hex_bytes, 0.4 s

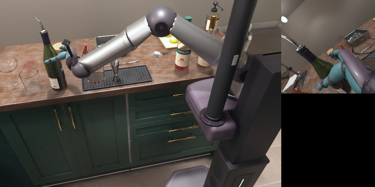R -385 547 903, -92 28 29, 30 0 95, 96, tips 15 -12 123, 21 106 124, 4 106 125, -13 106 121, -28 105 102. Camera 740, 0 65 76, 100 0 0

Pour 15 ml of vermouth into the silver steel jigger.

A078014A080581C7F3000800800800800800800800800800800800800800800800
